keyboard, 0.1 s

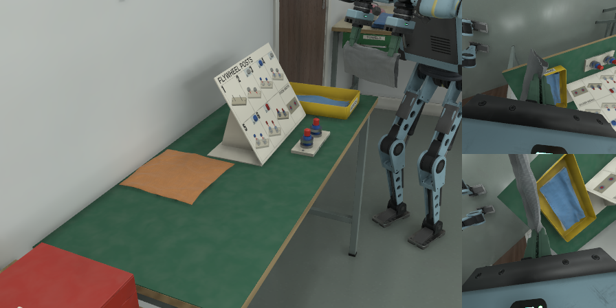R 450 504 1872, -23 96 -14, -77 -26 -58, 2. L 556 505 1718, -21 97 -15, -78 -26 -57, 2. Base. Camera 721, -2 46 89, 100 4 0

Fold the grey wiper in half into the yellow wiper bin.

R> a14 s3 k1 q1 j1 L> a10 r1 w1 k1 q1 j1
